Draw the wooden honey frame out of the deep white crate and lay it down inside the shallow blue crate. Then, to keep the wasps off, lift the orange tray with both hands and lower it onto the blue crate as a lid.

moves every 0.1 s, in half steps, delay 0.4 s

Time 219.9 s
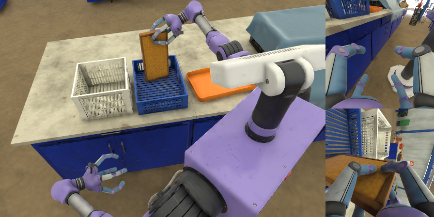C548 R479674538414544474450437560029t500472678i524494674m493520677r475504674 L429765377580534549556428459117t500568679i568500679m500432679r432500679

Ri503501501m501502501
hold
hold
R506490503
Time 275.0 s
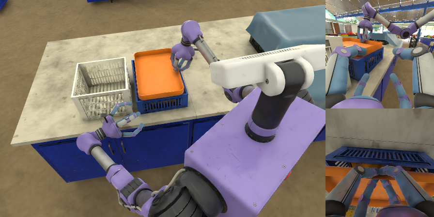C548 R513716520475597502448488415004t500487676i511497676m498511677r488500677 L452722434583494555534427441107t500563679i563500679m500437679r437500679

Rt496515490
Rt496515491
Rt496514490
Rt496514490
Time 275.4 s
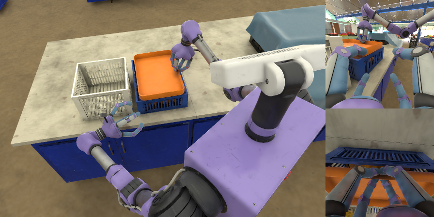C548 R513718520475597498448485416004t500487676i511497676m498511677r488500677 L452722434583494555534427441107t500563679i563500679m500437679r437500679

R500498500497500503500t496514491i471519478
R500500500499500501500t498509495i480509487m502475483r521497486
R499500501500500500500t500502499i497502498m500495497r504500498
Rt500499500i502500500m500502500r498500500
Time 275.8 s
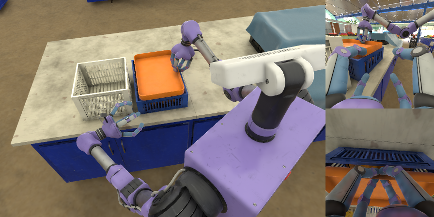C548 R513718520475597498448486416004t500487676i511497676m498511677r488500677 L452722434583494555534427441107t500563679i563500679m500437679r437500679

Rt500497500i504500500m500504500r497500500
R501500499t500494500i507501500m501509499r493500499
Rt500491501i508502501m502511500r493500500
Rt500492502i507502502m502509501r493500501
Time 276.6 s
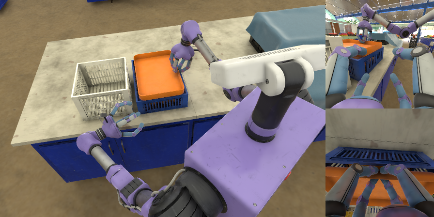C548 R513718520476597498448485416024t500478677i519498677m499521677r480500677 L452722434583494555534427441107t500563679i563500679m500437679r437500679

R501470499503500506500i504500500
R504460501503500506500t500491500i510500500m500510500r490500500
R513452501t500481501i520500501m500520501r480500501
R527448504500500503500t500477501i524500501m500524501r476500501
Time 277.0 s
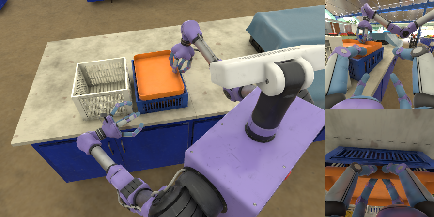C548 R512717520474597499448485416028t500476678i523500679m500524678r477500678 L452722434583494555534427441107t500563679i563500679m500437679r437500679

R545446508i518500500
R562446511m500509500
R571450511499500501500
R565458511
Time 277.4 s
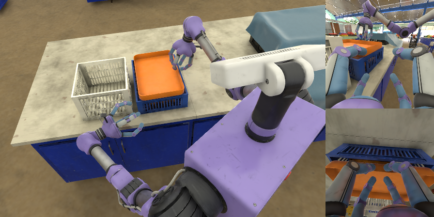C548 R514708520471596501449485415057t500461679i538500679m500538679r463500679 L452722434583494555534427441107t500563679i563500679m500437679r437500679

R548470508500502500500
R527482504
R510492501
hold
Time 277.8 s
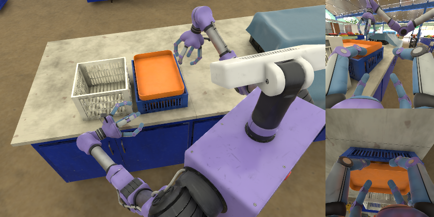C548 R527697522470595501449485415082t500449679i551500679m500551679r449500679 L452722434583494555534427441107t500563679i563500679m500437679r437500679

hold
hold
hold
hold
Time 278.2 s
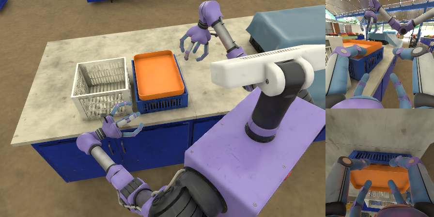C548 R532693523470595501448485416082t500449679i551500679m500551679r449500679 L452722434583494555534427441107t500563679i563500679m500437679r437500679

R501502501
hold
hold
hold
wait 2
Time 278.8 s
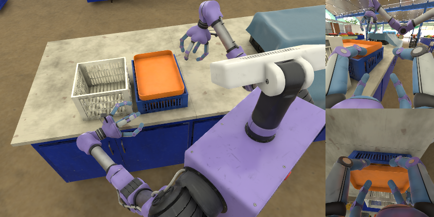C548 R532694523470595501448485416082t500449679i551500679m500551679r449500679 L452722434583494555534427441107t500563679i563500679m500437679r437500679

hold
hold
hold
hold
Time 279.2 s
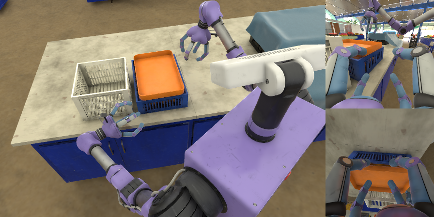C548 R532694523470595501448485416082t500449679i551500679m500551679r449500679 L452722434583494555534427441107t500563679i563500679m500437679r437500679

hold
hold
hold
hold
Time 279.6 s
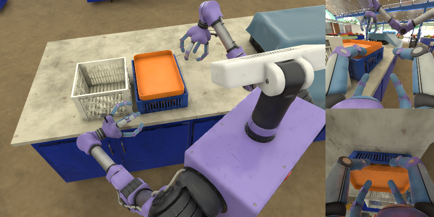C548 R532694523470595501448485416082t500449679i551500679m500551679r449500679 L452722434583494555534427441107t500563679i563500679m500437679r437500679

done
